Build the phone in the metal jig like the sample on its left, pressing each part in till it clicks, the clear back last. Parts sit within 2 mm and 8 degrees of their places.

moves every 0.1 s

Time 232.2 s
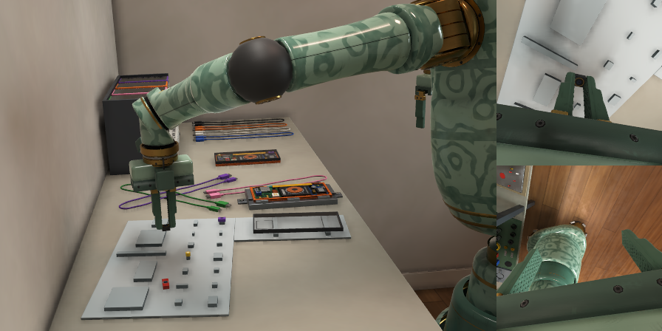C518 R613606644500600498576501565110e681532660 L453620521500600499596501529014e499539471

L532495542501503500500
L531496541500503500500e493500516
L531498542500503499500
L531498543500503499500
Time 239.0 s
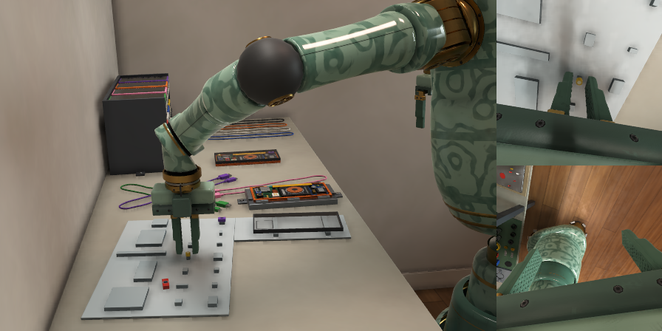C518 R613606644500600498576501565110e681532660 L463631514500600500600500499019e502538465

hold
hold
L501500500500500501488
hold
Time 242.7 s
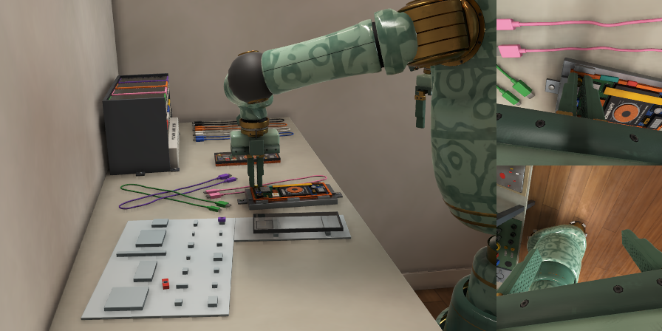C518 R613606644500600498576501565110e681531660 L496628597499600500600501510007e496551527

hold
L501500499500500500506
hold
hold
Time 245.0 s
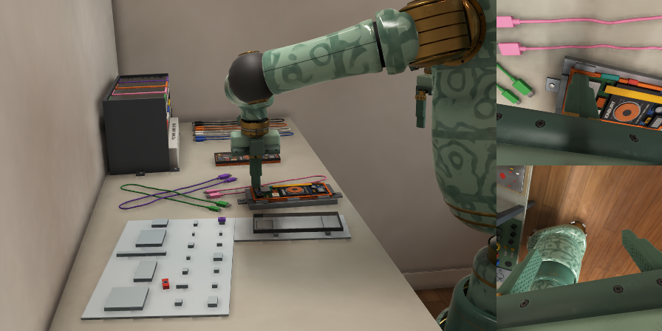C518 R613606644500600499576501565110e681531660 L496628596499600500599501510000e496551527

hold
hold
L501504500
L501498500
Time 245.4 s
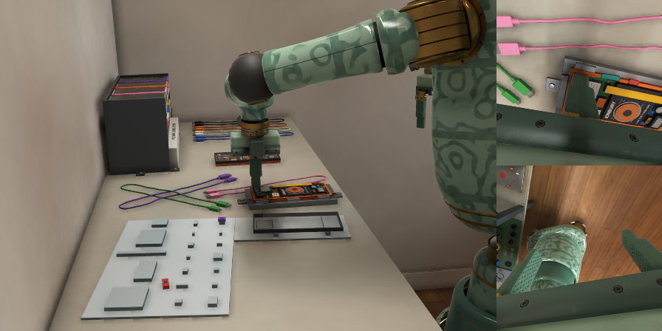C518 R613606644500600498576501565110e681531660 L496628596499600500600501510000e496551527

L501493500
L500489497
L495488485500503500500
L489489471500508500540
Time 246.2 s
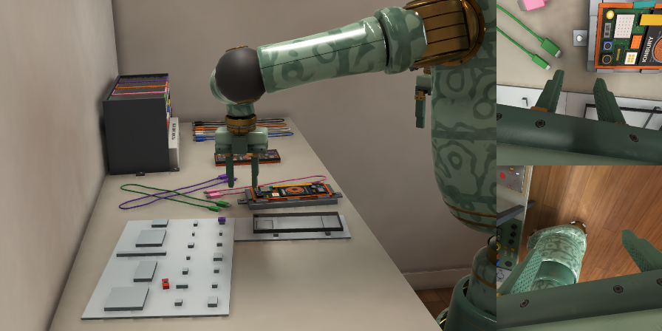C518 R613606644500600498576501565110e681531660 L488620574499600501599501485041e492546503

L481494449499518500500
L481495449499518500500
L481496448500519500500
L481497448500519500500
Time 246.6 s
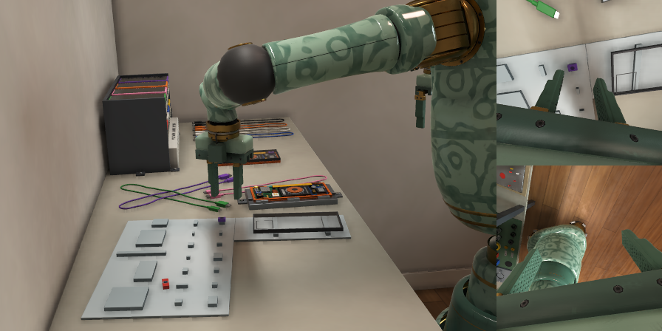C518 R613606644500600498576501565110e681531660 L479618551500600501591501458041e495542483

L481498448499518500500
L481498449499518500500
L481499450500518500500
L481501450500518500500
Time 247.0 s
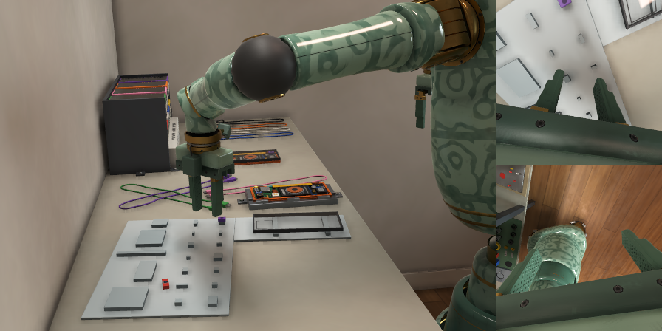C518 R613606644500600498576501565110e681531660 L471618528500600500576500435041e501537467

L481502449500518500500
L480504448500519500500
L481506449500519501500
L482509451499519501500
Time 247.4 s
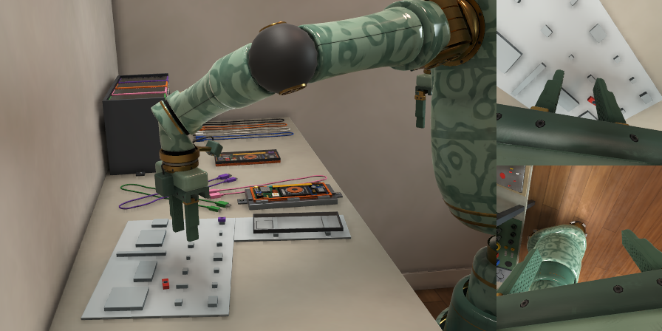C518 R613606644500600498576501565110e681531660 L462620506500600501554501416041e507533457

L484511457499518500500
L486514464500518500500
L491516476500519500500
L495514487500518501500
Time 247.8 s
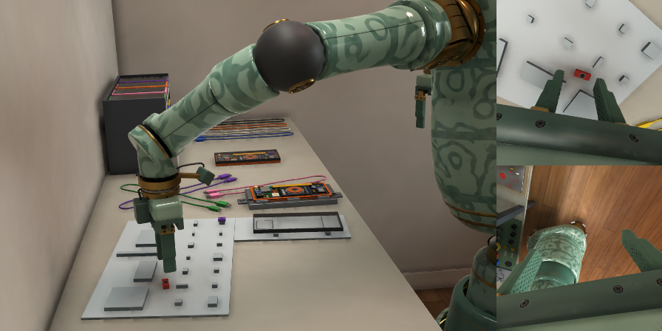C518 R613606644500600498576501565110e681531660 L457625491500600500533500406041e508532456

L498509494500511501500
hold
hold
hold
hold
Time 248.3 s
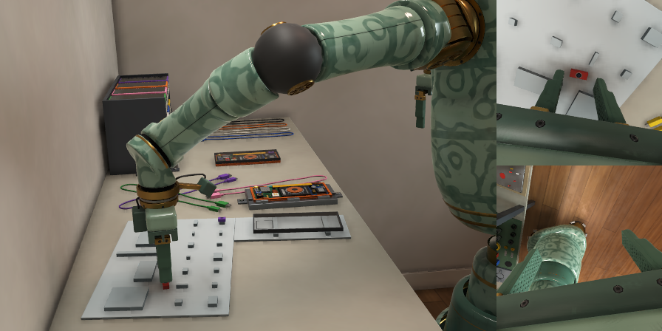C518 R613606644500600498576501565110e681531660 L456628489500600500520501402041e508533457

L500505500500500500494
L500510500
L501511501
L501508500
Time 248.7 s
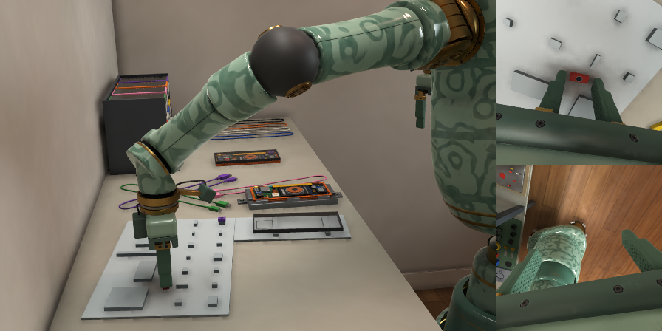C518 R613606644500600498576501565110e681531660 L456632489500600500520500402035e507534458

L500504500
hold
hold
L500499500500500500486
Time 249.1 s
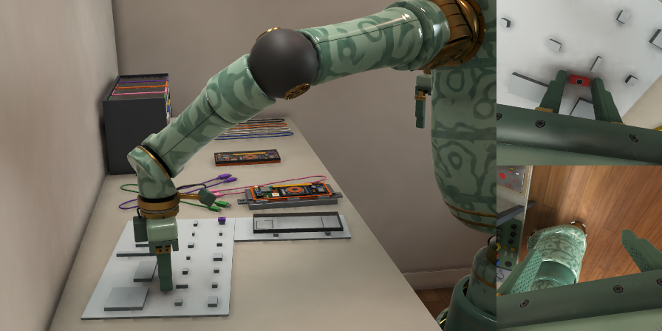C518 R613606644500600498576501565110e681531660 L456633489500600500520500402035e507535458

hold
hold
L501500500500500500494
L501499500
L500496499
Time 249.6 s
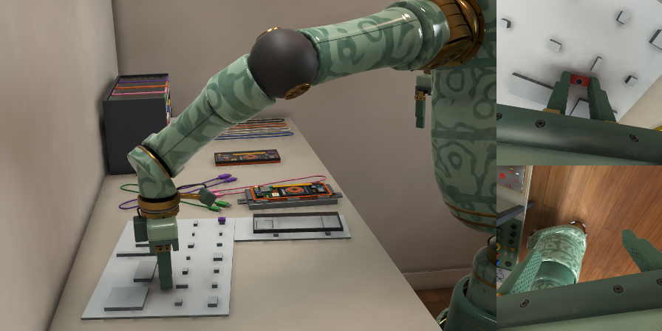C518 R613606644500600498576501565110e681531660 L456633489500600500520500402025e507535458

L501491501
L506485511
L511482522
L516482532500501500500
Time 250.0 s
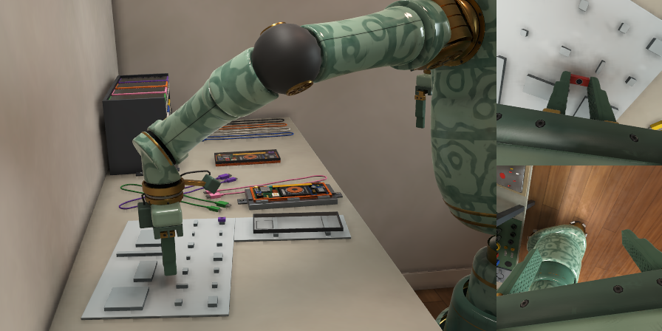C518 R613606644500600498576501565110e681531660 L458627494500600500520500402025e508533457

L520483540
L522486544500501499500
L523490545500502499500
L523493545
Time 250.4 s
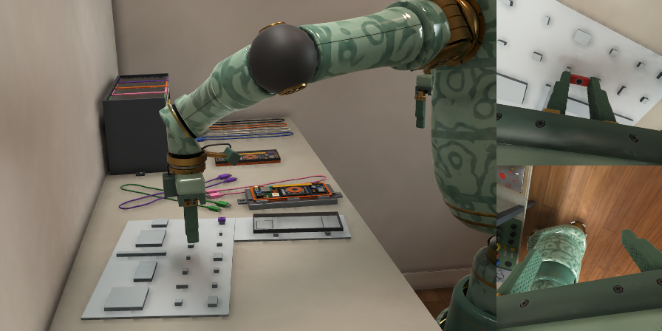C518 R613606644500600498576501565110e681531660 L467621512500600500518500402025e506534459

L523494545500501500500
L522494545500501500500e487508520
L523496545500501500500e486506524
L522497545500501500500e486507527
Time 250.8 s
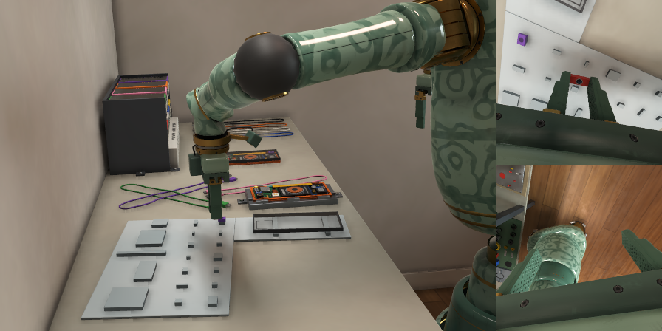C518 R613606644500600498576501565110e681531660 L476619530499600500517500401025e500537468

L523498545500502499500
L523499545
L523500545501501500500
L522501545
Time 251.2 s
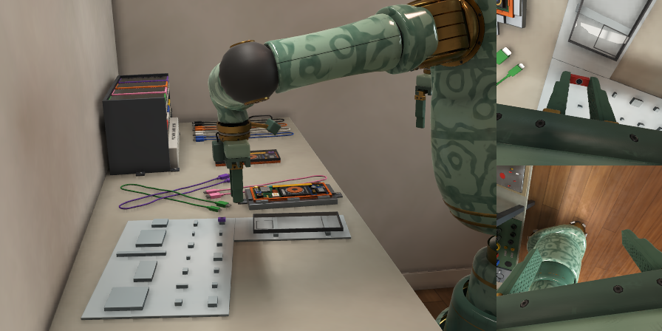C518 R613606644500600498576501565110e681531660 L487618553500600500514500401025e495542483

L522502545500501500500
L523503545500502500500
L522505544
L520507540
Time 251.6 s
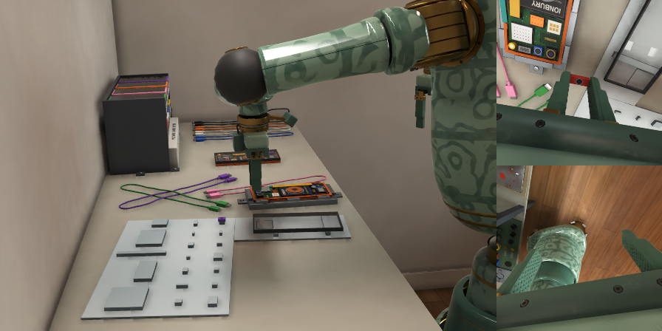C518 R613606644500600498576501565110e681531660 L497620573500600500513500401025e492546502

L517509533501501500500
L512511522501502500500
L508510513
L503506506500501500500
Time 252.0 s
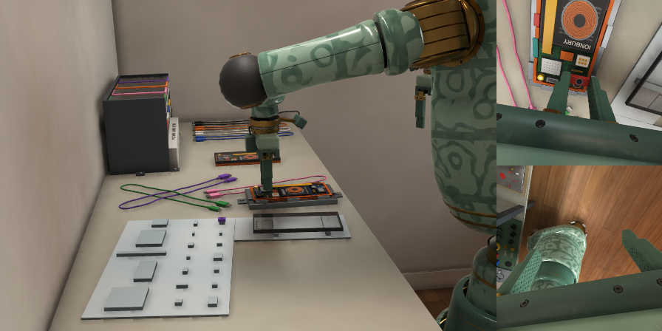C518 R613606644500600498576501565110e681531660 L503624584500600500511500401025e493550513

hold
hold
hold
hold
L501503500
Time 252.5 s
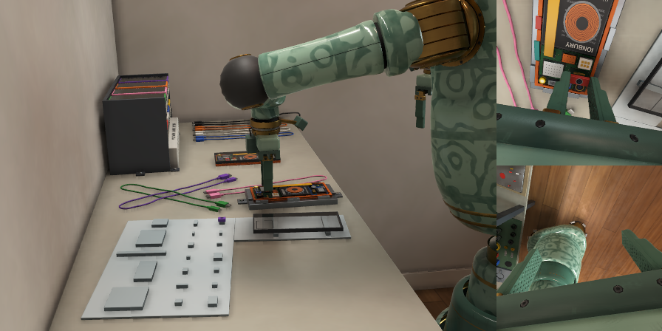C518 R613606644500600498576501565110e681531660 L503625584500600500510500401025e493551514

L501507500
L500508499
L500506499
L500503500
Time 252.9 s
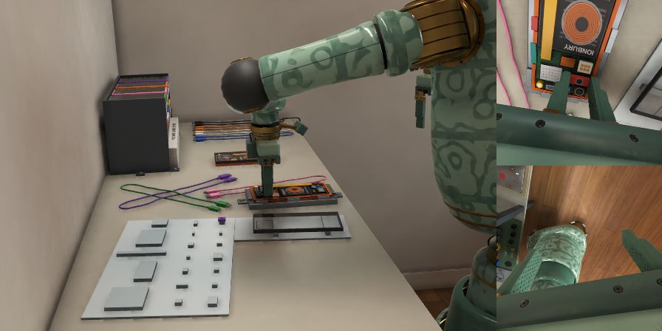C518 R613606644500600498576501565110e681531660 L503628584500600500510500401025e494552515

L500501500
hold
L500500499500500500510
L500500499500500500506
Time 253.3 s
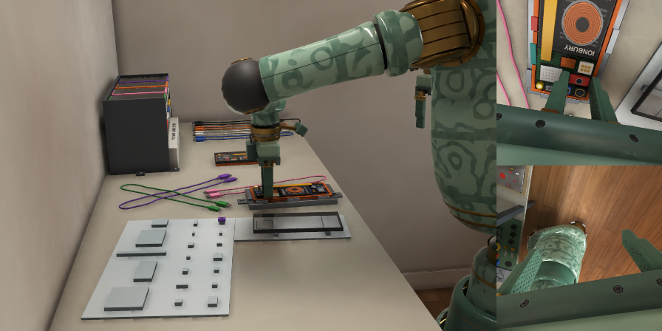C518 R613606644500600498576501565110e681531660 L503629584500600500510500401035e494553515

hold
L500497500
L501494500
L501494500
